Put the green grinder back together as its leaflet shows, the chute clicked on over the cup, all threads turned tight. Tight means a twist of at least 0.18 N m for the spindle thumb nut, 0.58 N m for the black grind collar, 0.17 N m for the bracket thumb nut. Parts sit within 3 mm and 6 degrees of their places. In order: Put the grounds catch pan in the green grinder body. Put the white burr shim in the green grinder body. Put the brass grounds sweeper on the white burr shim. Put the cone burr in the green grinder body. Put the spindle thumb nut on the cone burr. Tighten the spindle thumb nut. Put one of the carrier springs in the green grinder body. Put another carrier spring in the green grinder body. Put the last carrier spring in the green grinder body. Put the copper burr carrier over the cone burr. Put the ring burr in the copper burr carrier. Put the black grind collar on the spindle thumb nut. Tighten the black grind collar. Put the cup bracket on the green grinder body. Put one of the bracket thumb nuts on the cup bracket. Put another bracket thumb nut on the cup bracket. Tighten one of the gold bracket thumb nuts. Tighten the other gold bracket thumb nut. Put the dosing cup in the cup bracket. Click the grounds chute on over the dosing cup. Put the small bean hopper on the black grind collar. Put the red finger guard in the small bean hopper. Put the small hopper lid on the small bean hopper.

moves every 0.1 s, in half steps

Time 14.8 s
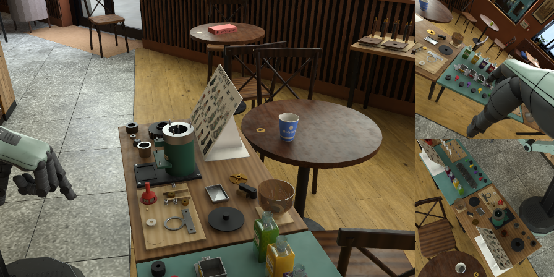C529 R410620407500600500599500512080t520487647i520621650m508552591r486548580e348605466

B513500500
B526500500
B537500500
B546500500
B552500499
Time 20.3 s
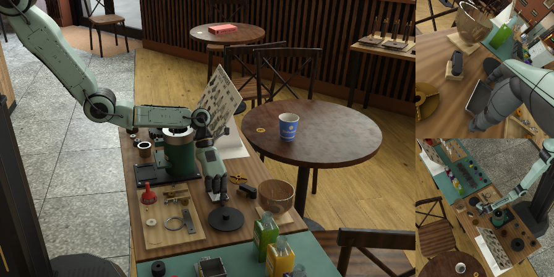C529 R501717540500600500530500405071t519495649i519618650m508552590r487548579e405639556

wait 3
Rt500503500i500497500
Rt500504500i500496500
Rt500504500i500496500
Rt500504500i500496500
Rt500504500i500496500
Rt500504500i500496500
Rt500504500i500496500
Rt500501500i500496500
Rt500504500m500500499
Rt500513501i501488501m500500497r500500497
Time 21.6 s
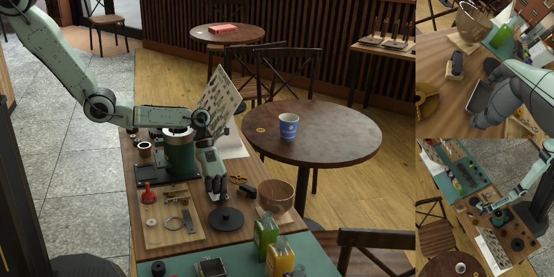C529 R501717540500600500530500405059t520502649i519608650m508552590r487548579e405639556

Rt501523500i502480500m500499496r500500496
Rt501524500i502477500m500500496
R500494500t501524499i501476499m500500496r500500497
R500482500m500500496r500500497
R498462499m500500496r500500497
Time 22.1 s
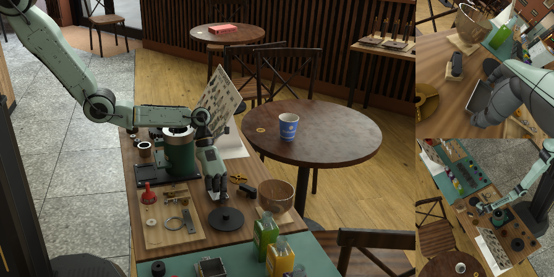C529 R501716540500600500530500405056t520505649i519607650m508552584r487549574e404639556

R496438500m500500496r500500497
R489416500m500500496r500501497
R481400499
R468398500m500501497r500501497
R446412499
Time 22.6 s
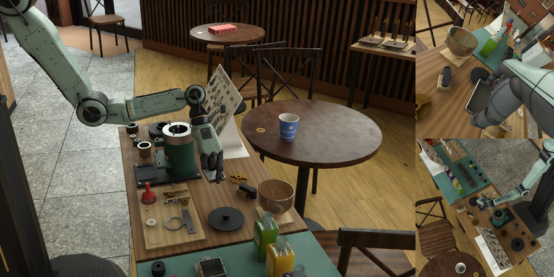C529 R497692540501600500530500405056t520505649i519607650m508552578r487550570e398642555

R427426498501502503500
R403450499m500501498r500502498
R384476502499502502500
R378502512499504502500
R379520526
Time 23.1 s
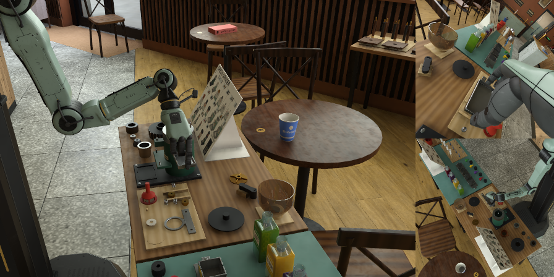C529 R470681541501600501528500404057t520505649i519607650m508554575r487552567e376649553

R386538540499502502500
R397548550499504502500
R406556561
R412564566501502503500
R417568570501502503500
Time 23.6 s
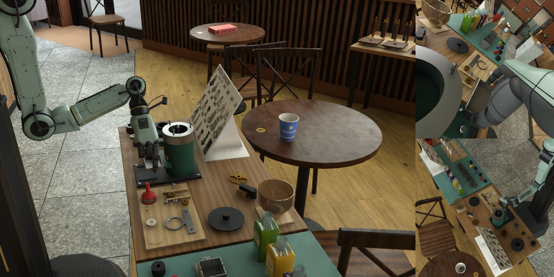C529 R442694555502600499526499403057t520504649i519607650m508554575r487552567e353651547

R429568572
R457566569503502503500
R486558561
R507540540504502502500
R515524517
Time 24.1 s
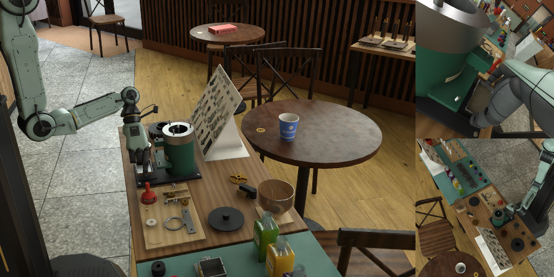C529 R433710572501600500524499403057t520504649i519607650m508554575r487552567e354651546

R509512504502500501500t499524499
hold
R500500500
hold
hold
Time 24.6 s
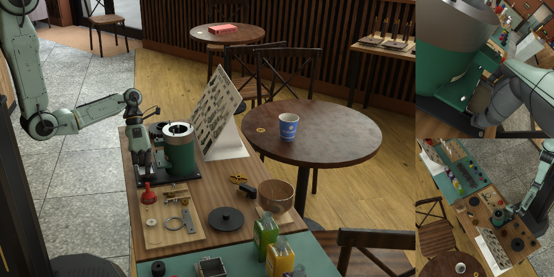C529 R434711572501600501524500403057t518505649i519607650m508554575r487552567e355651547

hold
R500504500501502503500
R502510501
R502512501
R499510502
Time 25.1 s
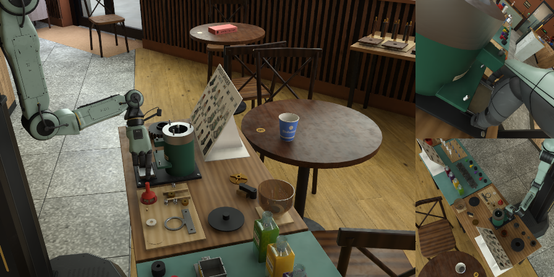C529 R435713573500600501523501403057t518505649i519607650m508554575r487552567e356651548

R499506502
R500502500t502524499
R500502500502500501500
hold
Rt501518500i502482500
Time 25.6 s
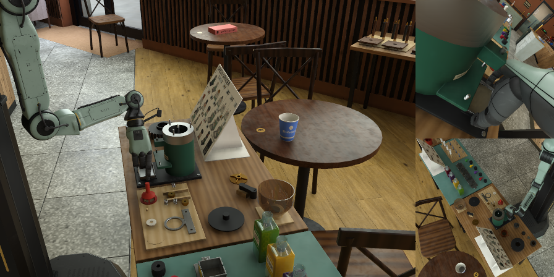C529 R435714573500600501523501403057t519505649i519608650m508554575r487552567e356651548

Rt500506500i501494500
Rt500499500i500500501
Ri499500500
Rt500499500i500500501
Rt500499500i500499500
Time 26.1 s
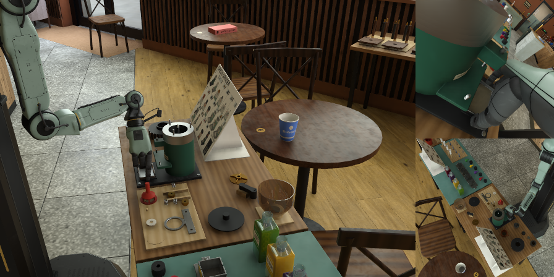C529 R435714573500600501523501403061t519502649i519611650m508554575r487552567e356651548

Rt500497500i501502500
Rt500495500i500504500m500499504r500499504
Ri501505500m500498508r500498506
Ri501504500m500498509r500499506
Rt501499500i501501500m500499509r500499507
Ri500499500m500500506r500499506
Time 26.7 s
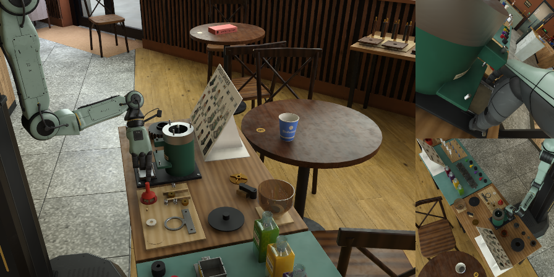C529 R435714573500600501523501403067t519497649i520616650m508552586r487550575e356651548

Rm500501504r500498505
Rm500501502r500499503
R500496500
R500482500m500500501
R500468500
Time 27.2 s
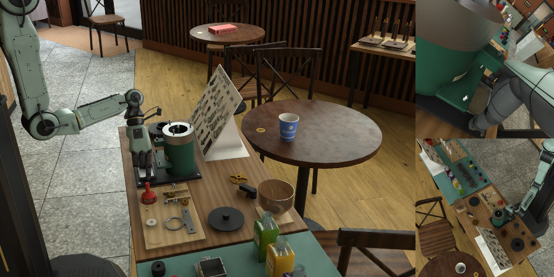C529 R435711573500600502523502403067t519497649i520614650m508553589r487548579e356651548

R500466500
R500474500
R500486500
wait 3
Ri500501500
Rt500498500i500503500
Rt500494500i500507499
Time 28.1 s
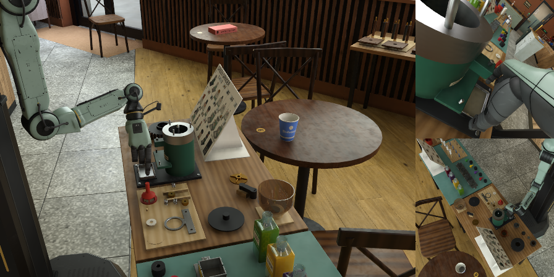C529 R434707573500600501523502403068t519497649i520616650m508552589r487548579e356651548

Rt500491499i500508498
Rt500492499i500507499
hold
hold
hold
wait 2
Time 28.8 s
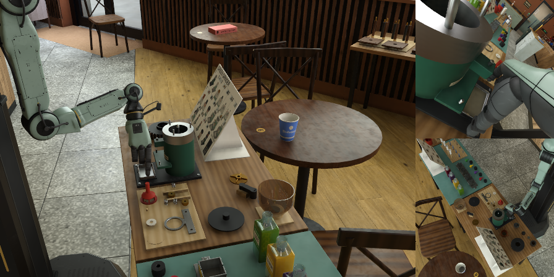C529 R435707573500600501523502403082t519487647i520625648m508552589r487548579e356651548

hold
R503488482t500506501i500493502
R506474459t500509501i500489502
R510462433t500511501i500487501
R515456411498502499500t500511500i500488500
